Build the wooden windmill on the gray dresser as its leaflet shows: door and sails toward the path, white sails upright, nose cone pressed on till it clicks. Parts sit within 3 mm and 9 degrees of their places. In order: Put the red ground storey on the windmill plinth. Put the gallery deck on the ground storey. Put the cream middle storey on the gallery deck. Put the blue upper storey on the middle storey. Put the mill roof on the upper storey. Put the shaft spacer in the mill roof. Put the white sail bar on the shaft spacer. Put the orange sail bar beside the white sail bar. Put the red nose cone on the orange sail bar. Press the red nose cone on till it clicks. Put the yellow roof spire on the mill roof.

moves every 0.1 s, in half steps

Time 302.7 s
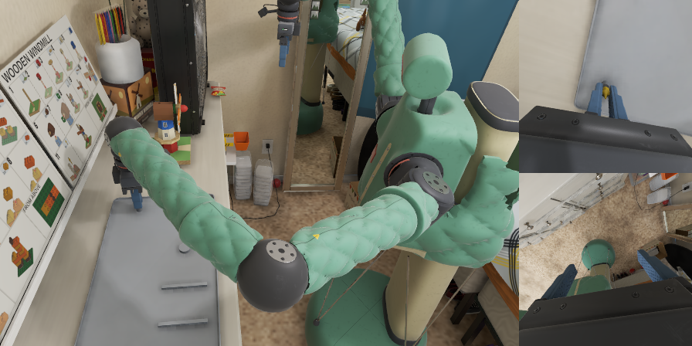C537 R527621567500600500515500599110e620566653 L427677440500600500522499402012e514628349

L504488501
L504476501
L501462501e495486511
L501454501e493480516
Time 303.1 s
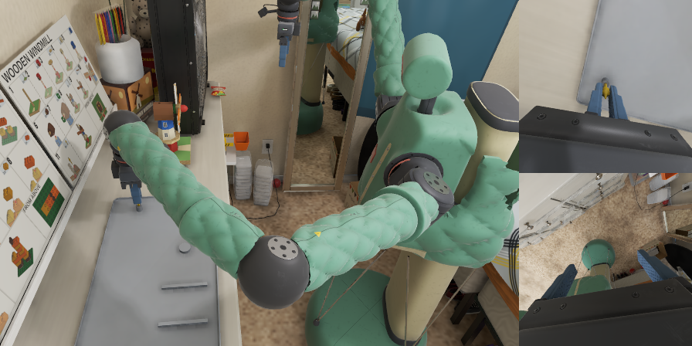C537 R527621567500600500515500599110e620566653 L427672440500600500522500402012e515626349

L502438507e491480519
L502426518500504500500e487476526
L506428547500512500500e476470543
L508436573500518500500e465472558
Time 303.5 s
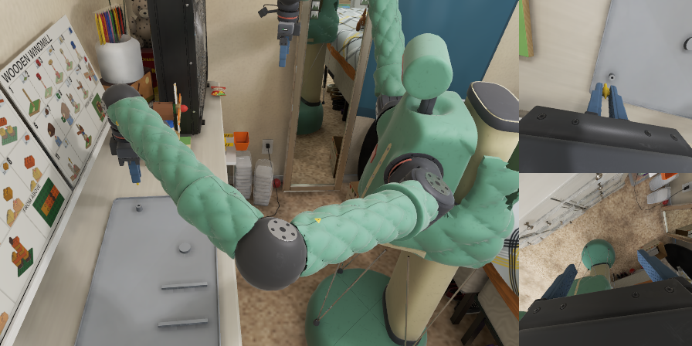C537 R527621567500600500515500599110e620566653 L428657447500600500516500401012e513620354

L508442587500520500500e461470568
L507450592500522500500e461472570
L508448593500524500500e460474575
L508448590500522500500e464472576
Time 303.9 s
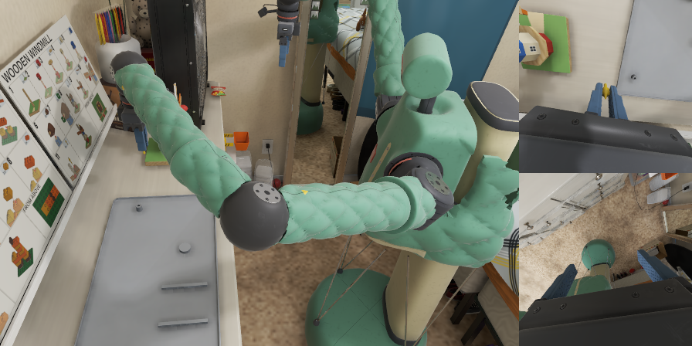C537 R527621568500600500515500599110e620566653 L429646468501600500499500400012e506613367

L508448590501522501500
L507450589501522501500
L507450589500522500500e468478583
L508452590500522500500e473474587
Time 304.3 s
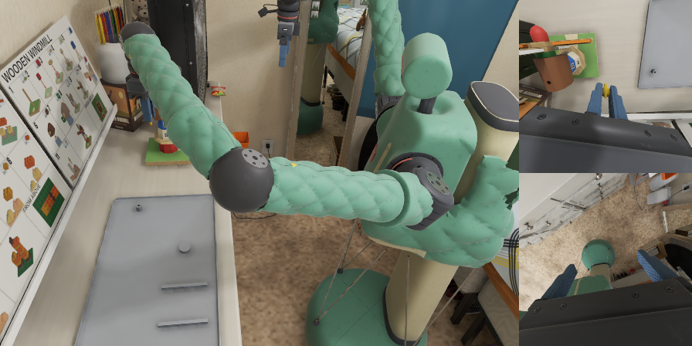C537 R527621568500600500515500599110e620566653 L430635488501600500482500402012e500606383

L508450590500522500500e474478588
L508454585500522500500e477484586
L506464575501520501500e480490577
L506480561501516501500e482498563
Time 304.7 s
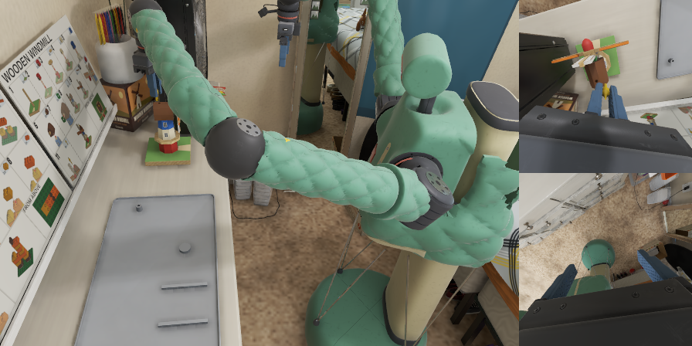C537 R527622568500600500515500599110e620567653 L431627506500600500467500406012e497601400

L505498535501510501500
L503510514
L501510501
hold
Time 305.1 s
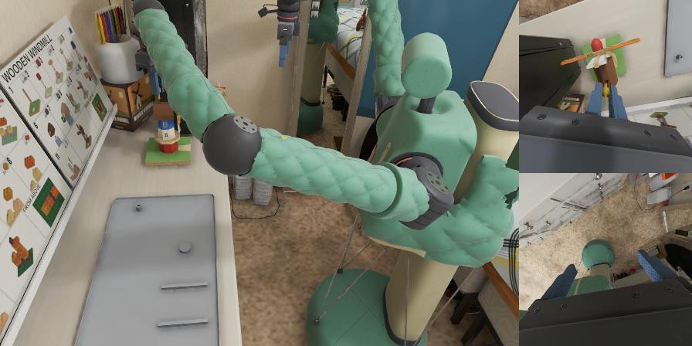C537 R527621568500600500515500599110e620566653 L431629510500600500464500407012e495602404

hold
hold
hold
hold
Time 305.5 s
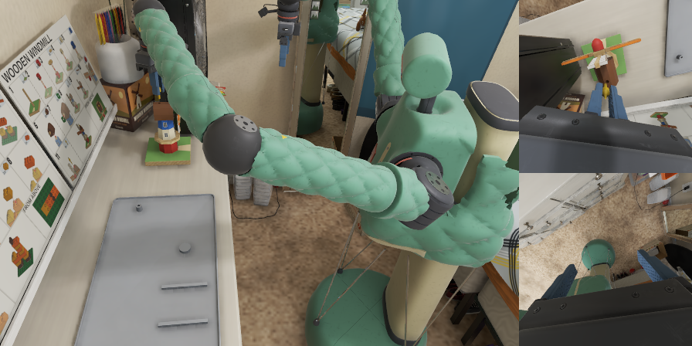C537 R527621568500600500515500599110e620566653 L432629510500600500464500407012e495602404

L503498491
hold
hold
hold
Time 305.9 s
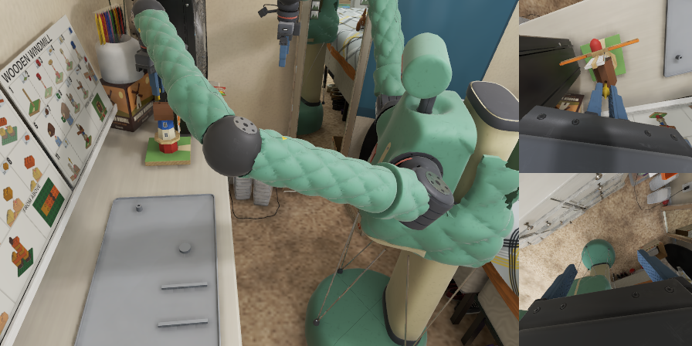C537 R527621568500600500515500599110e620566653 L432629509500600500464500407012e495602403

hold
L503504497
L501512496499502499500
L501514496
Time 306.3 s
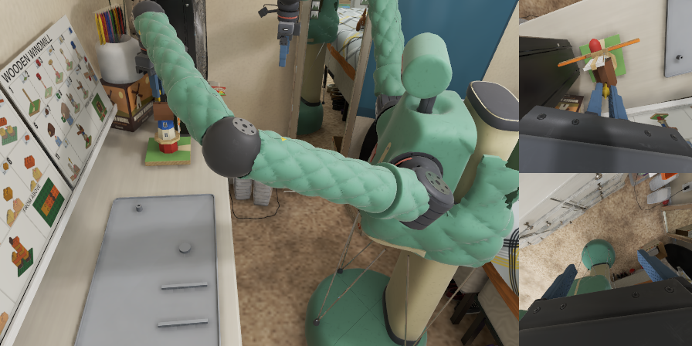C537 R527621568500600500515500599110e620566653 L431631509501600499463499407012e495603403

L503512497500500500500
L503510497
L503510497
L503510497
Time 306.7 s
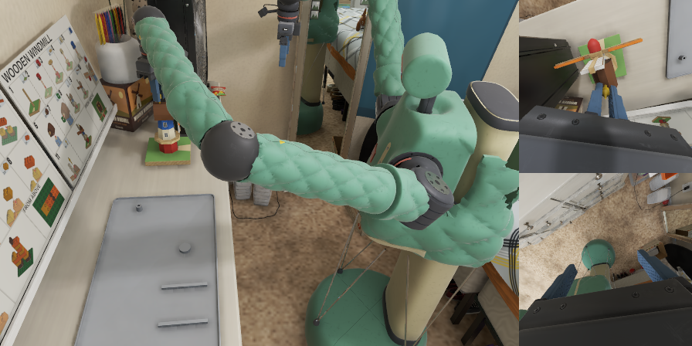C537 R527621568500600500515500599110e620566653 L432634509500600499463499407012e494604402

L503512497e495508509
L501510499
L501504499
L503500497
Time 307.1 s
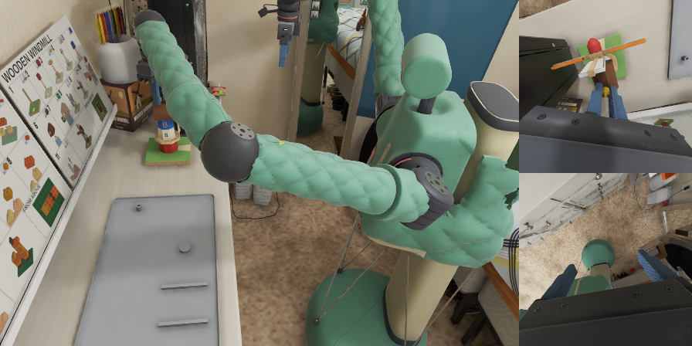C537 R527621568500600500515500599110e620567653 L431637509500600499463499407012e494605402

hold
hold
L503498497500500500511
hold
hold
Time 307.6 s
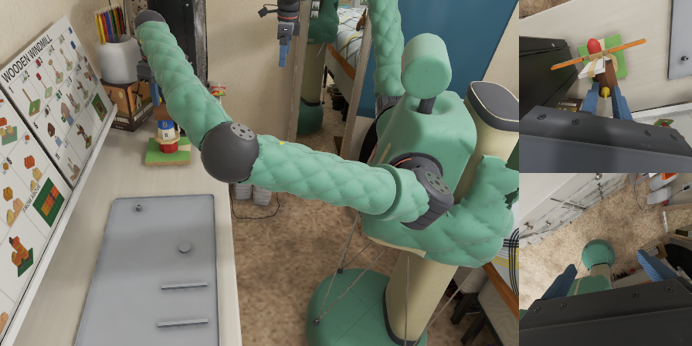C537 R527621568500600500515500599110e620566653 L432637509500600499463499407023e494605402

hold
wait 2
L503486497
L503472497
L504448498
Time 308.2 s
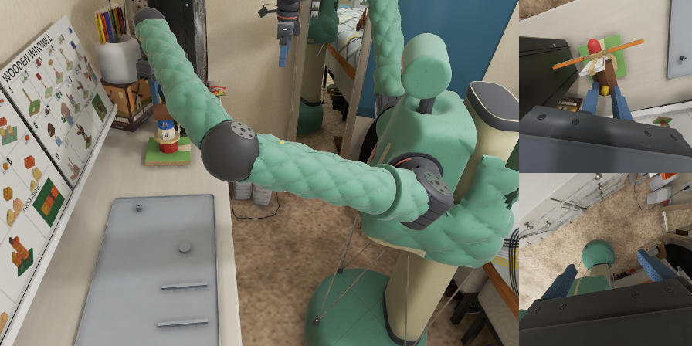C537 R527621568500600500515500599110e620566653 L432634509501600499463499407023e494604402

L508428497500500500540e506474522
L523410497500500500540e513462521
L535402495500500500540e516460518
L538412495500500500540e513468515
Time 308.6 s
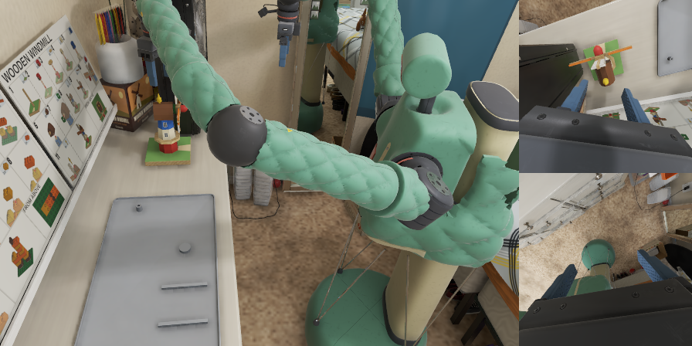C537 R527621568500600500515500599110e620566653 L435619509501600499463500407062e498595405

L535426495500500500540e512472514
L525450496e512476514
L515468495e510480512
L508484497
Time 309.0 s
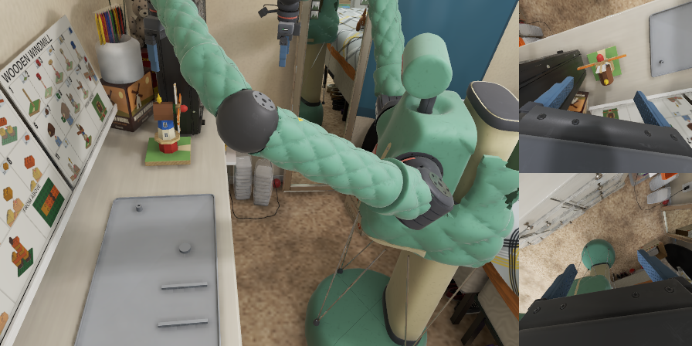C537 R527621568500600500515500599110e620566653 L441605509501600499463500407109e502589405

L506492497
hold
hold
hold
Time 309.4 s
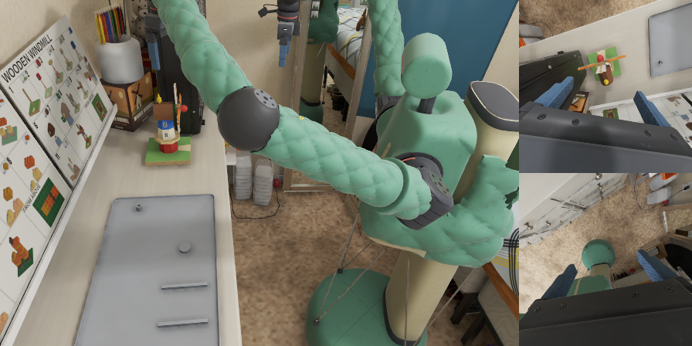C537 R527621568500600500515500599110e620566653 L441604509501600499463499407109e502588405

hold
hold
hold
hold
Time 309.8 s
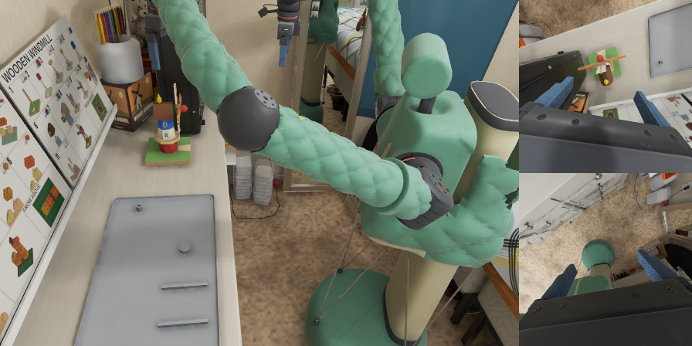C537 R527621568500600500515500599110e620566653 L442604509501600499463499407109e502588405

done
